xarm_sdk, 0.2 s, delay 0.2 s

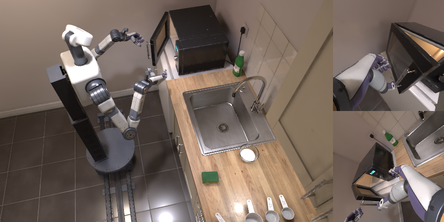R 486 -117 243, 39 91 -16, 85 -42 -31, 96, tips 15 -12 123, 21 106 124, 4 106 125, -13 107 122, -28 104 102. L 543 298 151, 54 -49 -68, -67 -74 0, 46, tips 15 -17 124, 21 -77 125, 4 -77 125, -12 -78 122, -27 -80 109. Base. Camera 11 -1254 1497, 24 53 -82, 89 -46 -3
right.set_servo_cartesian([486.0, -116.9, 243.1, -117.8, -69.8, 3.0])
right.set_gripper_position(850)
right.move_thumb(14.9, -12.0, 123.1)
right.move_index(21.1, 105.6, 124.2)
right.move_middle(3.9, 106.3, 125.3)
right.move_ring(-12.6, 106.7, 121.6)
right.move_little(-28.2, 104.3, 102.2)
left.set_servo_cartesian([543.0, 298.1, 150.9, 179.9, -47.0, -42.2])
left.set_gripper_position(404)
left.move_thumb(15.1, -16.8, 123.9)
left.move_index(21.0, -77.5, 125.4)
left.move_middle(4.1, -77.4, 125.1)
left.move_ring(-12.5, -77.7, 121.7)
left.move_little(-27.1, -79.9, 109.0)
base.move(0.0, 0.0, 0.0)

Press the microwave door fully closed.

left.set_servo_cartesian([564.7, 276.6, 124.7, 179.9, -47.1, -42.2])
left.set_gripper_position(402)
left.move_thumb(15.1, -17.0, 124.4)
left.move_index(21.0, -78.3, 125.5)
left.move_middle(4.1, -77.6, 125.2)
left.move_ring(-12.5, -77.5, 121.7)
left.move_little(-27.1, -79.7, 109.0)
